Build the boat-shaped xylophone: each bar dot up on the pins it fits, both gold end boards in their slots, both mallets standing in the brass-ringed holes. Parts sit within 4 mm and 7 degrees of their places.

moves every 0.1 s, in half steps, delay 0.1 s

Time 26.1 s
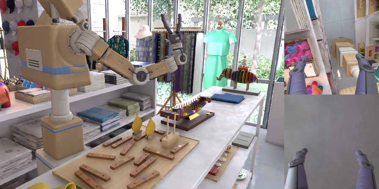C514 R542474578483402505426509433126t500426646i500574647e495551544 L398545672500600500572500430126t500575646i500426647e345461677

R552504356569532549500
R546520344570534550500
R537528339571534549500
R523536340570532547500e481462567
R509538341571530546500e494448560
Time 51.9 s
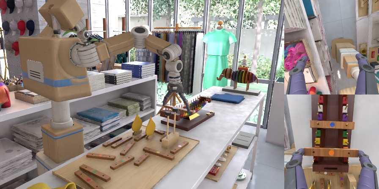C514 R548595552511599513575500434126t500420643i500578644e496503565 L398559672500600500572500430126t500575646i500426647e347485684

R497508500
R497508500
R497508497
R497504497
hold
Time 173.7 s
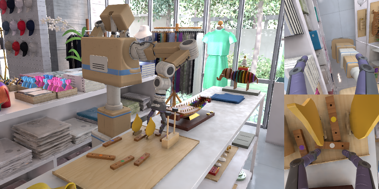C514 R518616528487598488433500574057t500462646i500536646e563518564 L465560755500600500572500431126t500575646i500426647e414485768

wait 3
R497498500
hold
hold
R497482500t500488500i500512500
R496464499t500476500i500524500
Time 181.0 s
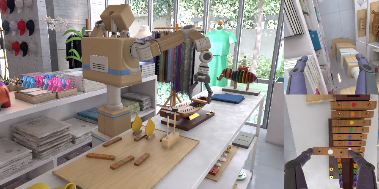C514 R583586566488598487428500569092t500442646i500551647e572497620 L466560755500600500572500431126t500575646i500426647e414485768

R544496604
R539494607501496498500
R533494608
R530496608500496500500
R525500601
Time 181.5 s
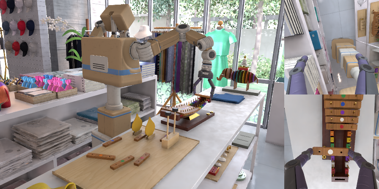C514 R594586594489598486426501567092t500442646i500551647e566495638 L466560755500600500572500431126t500575646i500426647e414485768

R520508592503498500500
R512518564503498500500
R506524534
R503516513
hold
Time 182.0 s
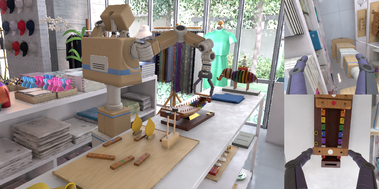C514 R599590612488598486424500565092t500442646i500551647e563497646 L465560755500600500572500431126t500575646i500426647e414485768

R496498499
hold
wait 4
R497496497
hold
hold
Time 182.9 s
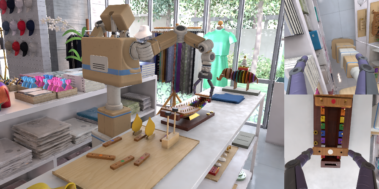C514 R599590612489598487424500565092t500442646i500551647e563498646 L465560755500600500572500431126t500575646i500426647e414485768

hold
R497498500
R494502501
R494504501
R494504501
R497504500
R497504500
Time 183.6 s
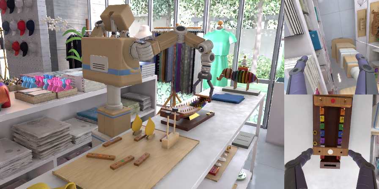C514 R598591612489598487424500565092t500442646i500551647e563498647 L466560755500600500572500431126t500575646i500426647e414485768

R498504499
R498504499
R498506499
R496506499
R496508499
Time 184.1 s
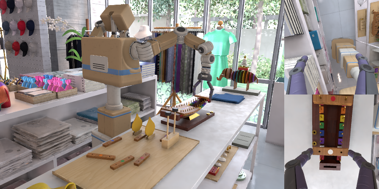C514 R598594612489598487424500565092t500442646i500551647e563500647 L465560755500600500572500431126t500575646i500426647e414485768

R496508499
R498510499
R498510499
R497508500
R496506499
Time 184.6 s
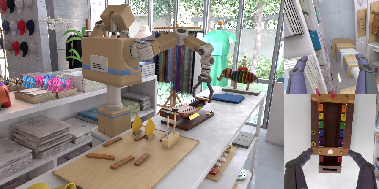C514 R598597612488598487424500565092t500442646i500551647e564502647 L466560755500600500572500431126t500575646i500426647e414485768

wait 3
Rt500508501i500488500
R498498499t500501500i500499500
Rt500498500i500502500
R497494500t500496500i500504500
R497478500t500492500i500510500
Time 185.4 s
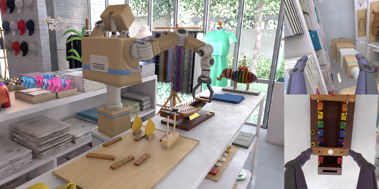C514 R598598612489598487424500565096t500440646i500553646e564503647 L465560755500600500572500431126t500575646i500426647e414485768

R494460498i500511500
R484440492t500499500i500507500
R469430485
R440446469e471462513
R417472452499498502500e475478518
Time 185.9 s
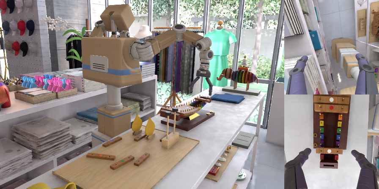C514 R594586610489599487424500565110t500436646i500563647e561495648 L466560755500600500572500431126t500575646i500426647e414485768

R409488440
R408492432
R417494424
R424496416497500503500
R435496410
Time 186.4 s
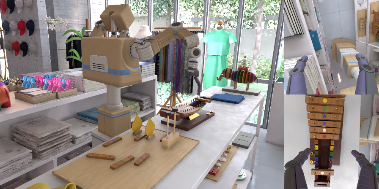C514 R572583593489599487424500565110t500436646i500563647e558492649 L465560755500600500572500431126t500575646i500426647e414485768

R443494406
R451494405499498502500
R462494417e528494432
R472494433
R482496456
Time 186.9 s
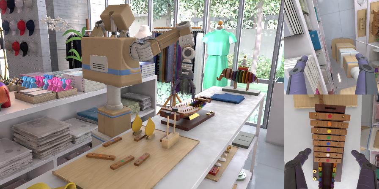C514 R559582570488598486423500564110t500436646i500563647e567491631 L466559755500600500572500431126t500575646i500426647e414485768

R489496478
hold
hold
hold
hold
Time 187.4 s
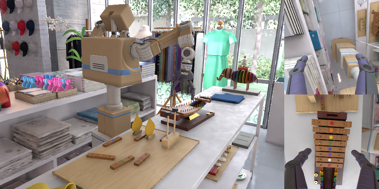C514 R558582566488598486423500564110t500436646i500563647e569491626 L466560755500600500572500431126t500575646i500426647e414485768

B493501500
B480502500
B465504500
B453505500
B444506500
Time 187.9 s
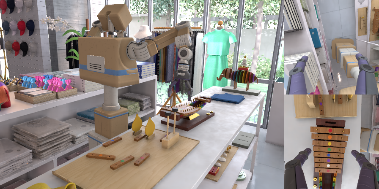C514 R550582560488598485423500564110t500436646i500563647e563491620 L458560749500600500572500431126t500575646i500426647e407485763

B440507500
B439507500
B442507500
B448506500
B456505500
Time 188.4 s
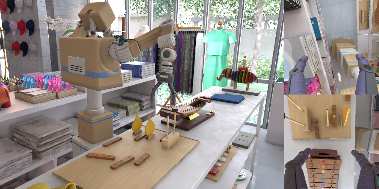C514 R526582540488598485423500564110t500436646i500563647e539491602 L434559729500600500572500431126t500575646i500426647e384485743

B470503500
B485502500
hold
hold
hold
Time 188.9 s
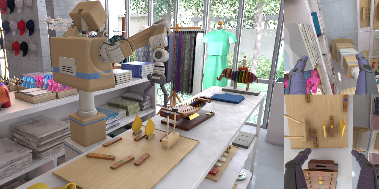C514 R517582533488598485423500564110t500436646i500563647e528491593 L425560722500600500572500431126t500575646i500426647e374485735

hold
hold
hold
hold
hold
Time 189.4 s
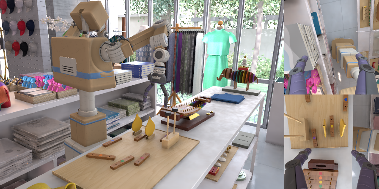C514 R517582533488598486423500564110t500436646i500563647e528491593 L425559722500600500572500431126t500575646i500426647e374485735

hold
hold
R487498484t500509500i500492500
R476500470t500512500i500488500
R463504451i500488500
